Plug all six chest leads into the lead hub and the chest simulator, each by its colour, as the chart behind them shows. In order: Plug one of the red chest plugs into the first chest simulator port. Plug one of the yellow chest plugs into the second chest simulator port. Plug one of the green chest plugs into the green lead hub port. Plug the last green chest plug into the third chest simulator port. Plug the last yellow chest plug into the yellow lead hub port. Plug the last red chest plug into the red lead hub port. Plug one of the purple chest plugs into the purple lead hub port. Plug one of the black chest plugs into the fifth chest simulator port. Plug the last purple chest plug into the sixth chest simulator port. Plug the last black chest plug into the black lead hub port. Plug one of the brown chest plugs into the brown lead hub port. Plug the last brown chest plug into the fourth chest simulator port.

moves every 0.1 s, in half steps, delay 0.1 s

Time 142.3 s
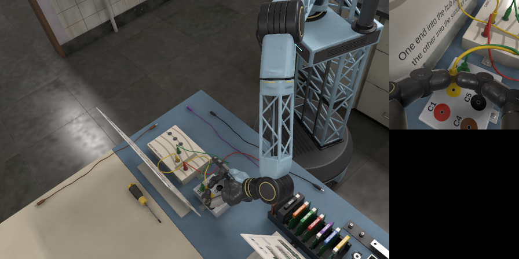C550 R478765406425555536544501590004t500484659i530607671m500511661r470607671e543644461

R510516499504500504500
R512522499506500504500
R506516500
R500508500500500502500
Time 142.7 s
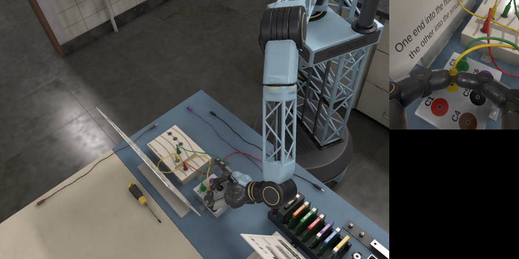C550 R480768406424552538544499590004t500484659i530607671m500511661r470607671e544647460

R500508502
R502510500
R500510500
R500510500
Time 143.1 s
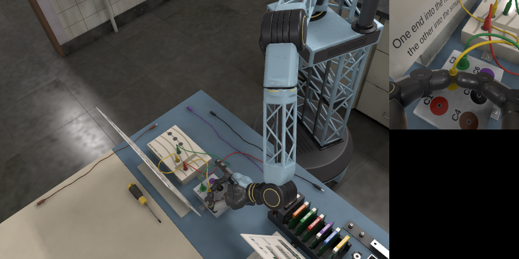C550 R480770406423552538544500590004t500484659i530607671m500511661r470607671e544649459

R500512500t500508495i500501499m500488493
R500512500t500510495m500486492r500501499
Rt500511494i500499500m500484491
R500504502t500512493i500497502m500482489
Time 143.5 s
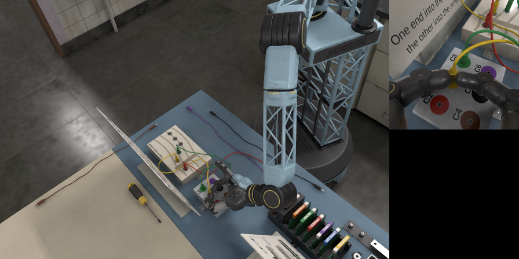C550 R480772406423552538544500590004t500484659i530607671m500511661r470605672e544651458

Rt500513492i500495503m500480487
Rt500515491m500478486
Ri500498501
Ri500499501r500504497
Ri500499501
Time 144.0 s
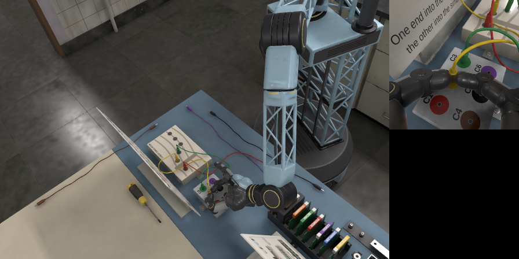C550 R480772406423552537544500590003t500484659i530603673m500511661r470604673e544651458

Rt500513492i500500499m500480487r500506496
Rt500507495i500506496m500489492r500515490
Rt500498499i500513491m500502498r500519486
Rt500494500i500520485m500508499r500517487
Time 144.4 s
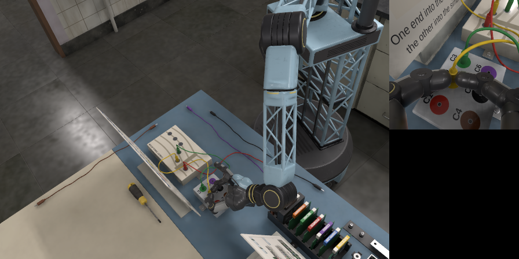C550 R480772406423552537544500590004t500484659i530606671m500511661r470610669e544651458

Rt500494500i500517487m500509500
Rt500495500m500507501r500508493
Rt500498499m500502500r500504496
hold
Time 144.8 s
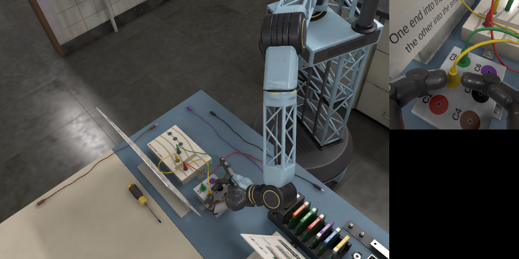C550 R480772406423552538544500590017t500479658i530624657m500519660r470622659e544651458

R498500502498500496500r500502498
R494498502495500490500r500504496
R490496503493500488500
R490494503493500486500
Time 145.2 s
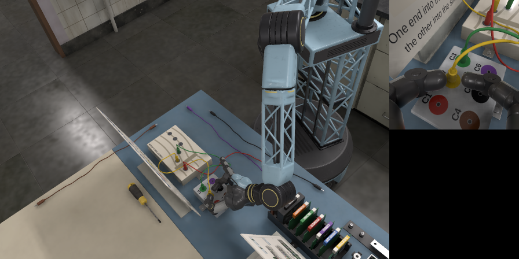C550 R479772406426556536544500590017t500479657i530625657m500520660r470622660e541648460

R494496502493500488500r500503497
R498498500
R500500500
R500500500
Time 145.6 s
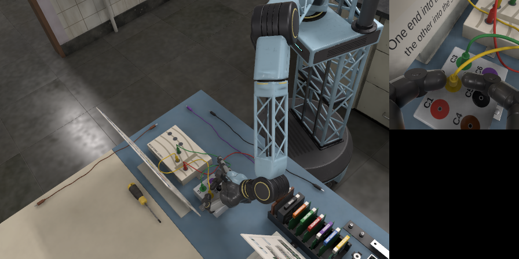C550 R478772406429561534544500590017t500478657i530625657m500520660r470621660e539645462

Rr500503497
hold
Rt500501500m500499500r500504496
Rt500505500m500495500
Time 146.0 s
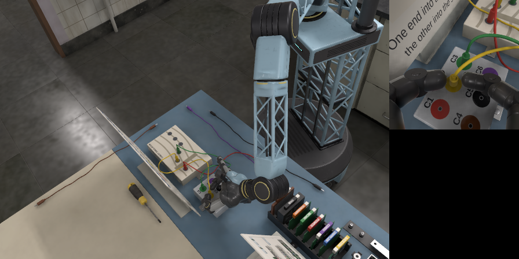C550 R478772406429562534544500590017t500478657i530625657m500519660r470620661e539645462

hold
Rm500495500
Rt500503500m500495500
Rt500500499i500499501m500497498r500504496
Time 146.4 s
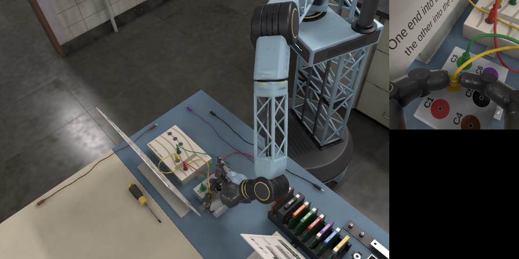C550 R478772406429562534544500590009t500483658i530625657m500515660r470620661e539645462

Rt500505497i500496503m500490494r500501499
Rt500509494i500493506m500484490r500498502
Rt500511493i500493506m500482489r500495504
Rt500512494i500492506m500482490r500493505
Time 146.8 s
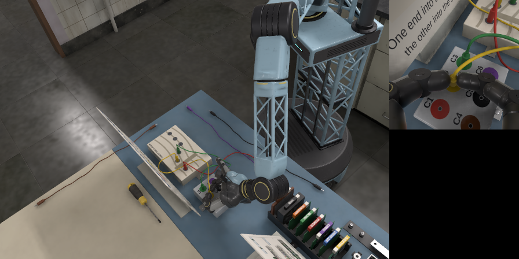C550 R478772406429562534544500590006t500483657i530620661m500513659r470618663e539645462

Ri500492506m500481489r500493505
R502498498i500492506r500493505
Ri500492505r500493504
R500500500t500512494i500492505r500495503
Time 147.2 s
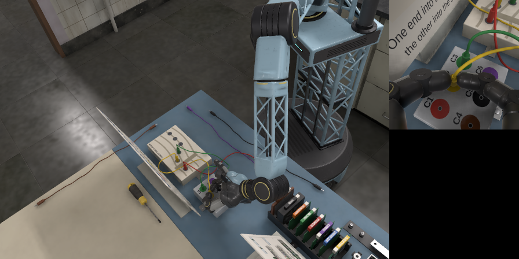C550 R479772406429562534544500590005t500484657i530611668m500513659r470609669e539645462

R500500500
Ri500494503r500495502
hold
R500506500i500495502m500479488r500495502
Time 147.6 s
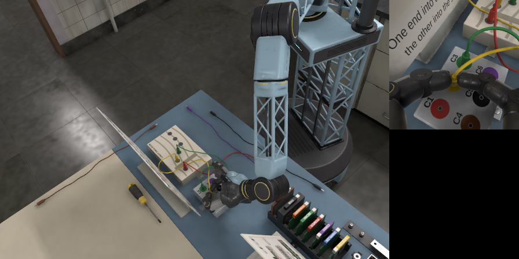C550 R478772406429562534544500590005t500485657i530601673m500513659r470601673e539645462

R500512500i500495502r500494503
R500516500i500495502
R500520502
R500522502
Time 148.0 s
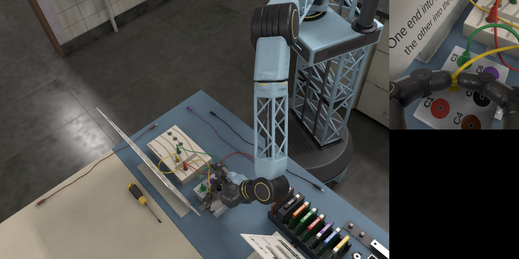C550 R478772406429561534544501590005t500485657i530596675m500513659r470596676e539646462

R500524502
R500524500
hold
R502516500
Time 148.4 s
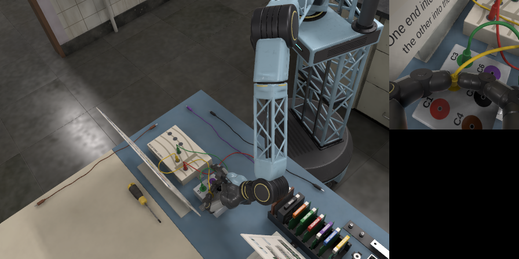C550 R478774406429562534544501590005t500485656i530596676m500513659r470595676e538647462

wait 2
R502512500
R502506500
R502502500
R502498500
R502496500e508496497
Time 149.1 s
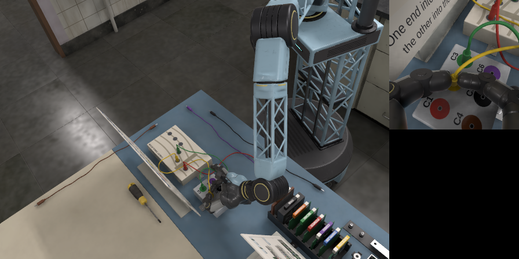C550 R478773406429562534544500590005t500485657i530596676m500513660r470595676e538647462

Re510496497
R500498500
hold
Rt500512493
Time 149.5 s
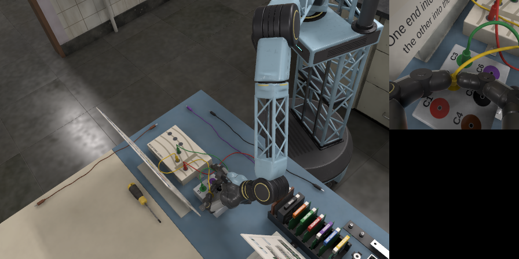C550 R478773406429562534544500590005t500485657i530596676m500513660r470595676e539646462

Rt500509495i500506497m500484491r500506497
Rt500501498i500516491m500496496r500517491
Rt500495501i500522487m500505500r500522486
Rt500494501i500520487m500506500r500520486
Rt500494500i500514490m500506500
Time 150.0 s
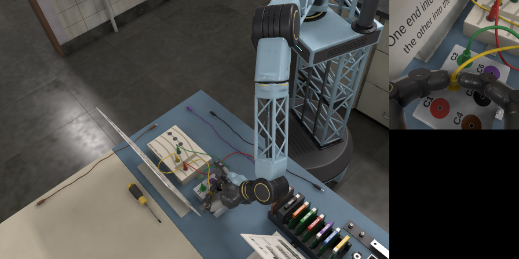C550 R478773406429562534544500590010t500482658i530614665m500516660r470613666e540646462

Rt500497500i500507494m500503500r500508493
Rt500499500i500503497m500501500
Ri500503497
R510492497
